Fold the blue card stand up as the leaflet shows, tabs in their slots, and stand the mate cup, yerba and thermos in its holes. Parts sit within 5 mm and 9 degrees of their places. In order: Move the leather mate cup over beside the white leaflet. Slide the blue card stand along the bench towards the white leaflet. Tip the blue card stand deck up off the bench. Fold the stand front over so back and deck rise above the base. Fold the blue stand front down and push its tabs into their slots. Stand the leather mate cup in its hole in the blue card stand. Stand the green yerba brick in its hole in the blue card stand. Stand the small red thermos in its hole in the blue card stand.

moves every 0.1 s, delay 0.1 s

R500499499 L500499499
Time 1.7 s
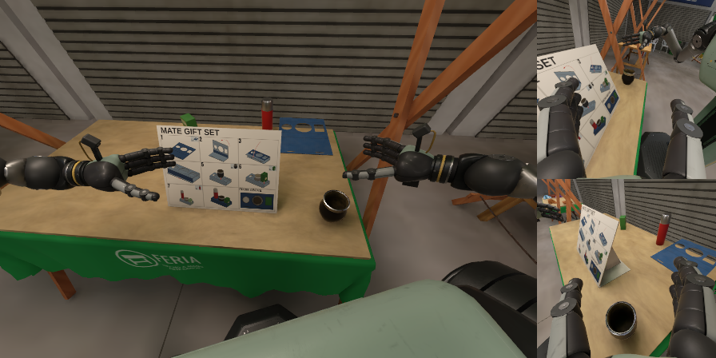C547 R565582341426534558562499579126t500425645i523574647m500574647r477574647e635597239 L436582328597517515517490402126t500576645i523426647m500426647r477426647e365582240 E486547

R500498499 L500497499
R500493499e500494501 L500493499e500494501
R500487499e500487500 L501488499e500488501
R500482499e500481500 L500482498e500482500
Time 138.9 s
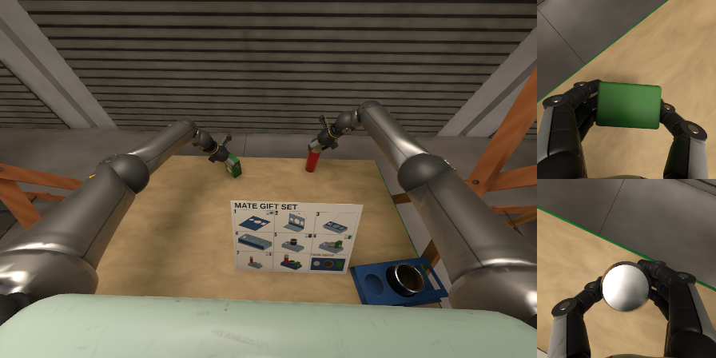C552 R560651414477588542588500547051t500465645i523524646m500534647r477531646e591579310 L455670408532589532571500429070t500546645i523459647m500459647r477459647e419582314 E502552

hold
R499498498
hold
R500493497 L500492498
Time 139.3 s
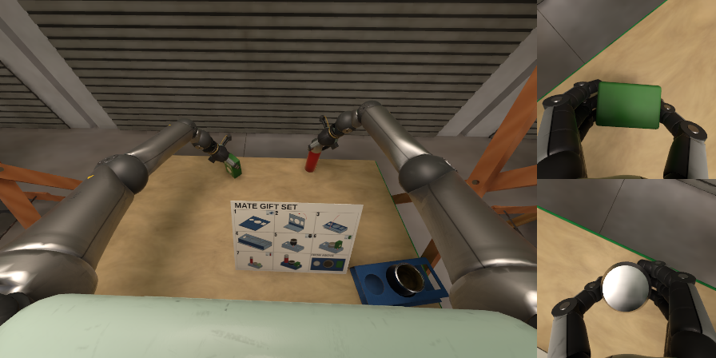C552 R560650413477588542588500547051t500465645i523524646m500534647r477531646e591579310 L455670407532589532571500429070t500546645i523459647m500459647r477459647e419582314 E502552

R500483497 L500484498
R504473493 L498473494e486489499
R509465485500498500500e520490495 L494464487500501499500e475486494
R518467473501496500500e533495486 L486465474500503500500e463490486
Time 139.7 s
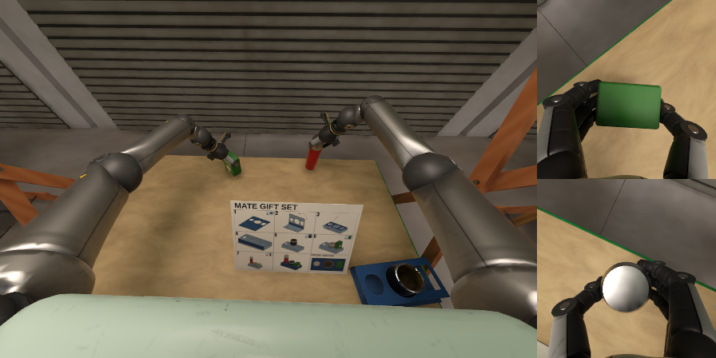C552 R561644412477588542588500547051t500465645i523524646m500534647r477531646e594577309 L455664406532589532571500429070t500546645i523459647m500459647r477459647e414579313 E502552

R527477461501494501500e543504475 L477476459500505500500e454496474
R534488453501493502500e546509467 L470487447500506500500e449500466
R536491451501492502500 L468493442500507499500e450499460
R536493451501492501500 L467496441500508499500e454496457
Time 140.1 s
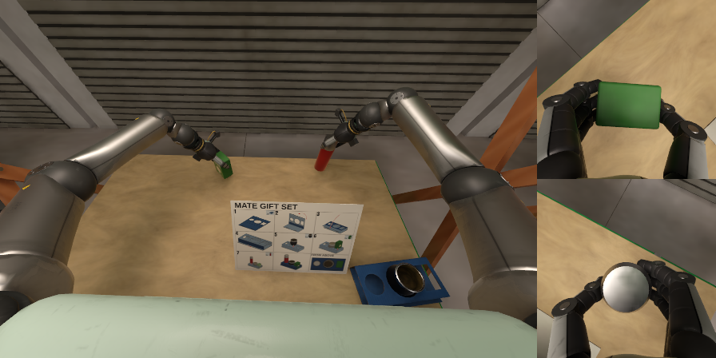C552 R573634396472587542583500555051t500465645i523523646m500534647r477530646e618579293 L444653388534589530565501424070t500546645i523459647m500459647r477459647e387577296 E502552

R534494451502492501500 L467497441500508500500e459492456
R533494450501492502500 L468497440499509500500e463488454
R532494448501492502500 L470498438499509499500e468486455
R531494448501493502500 L471499437499509499500e471482452
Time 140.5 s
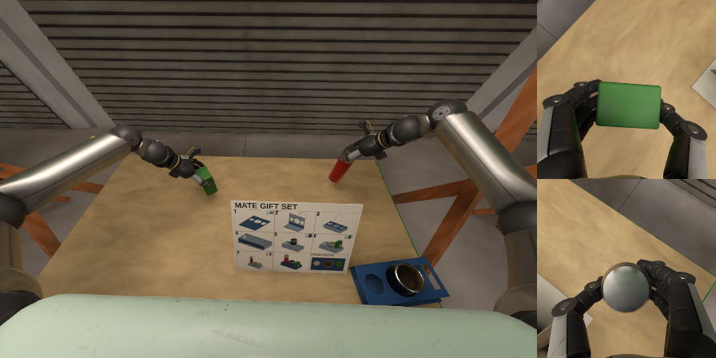C552 R586632377467585540577500563051t500465645i523523646m500534647r477530646e631579278 L432652366537589527557501418070t500546645i523459647m500459647r477459647e373573281 E502552

R530493447501493502500 L473499437500510500500
R528493446501493501500 L474499437500510500500
R526493446501493501500 L476499436500510500500
R524493446501494501500 L478499436499510499500
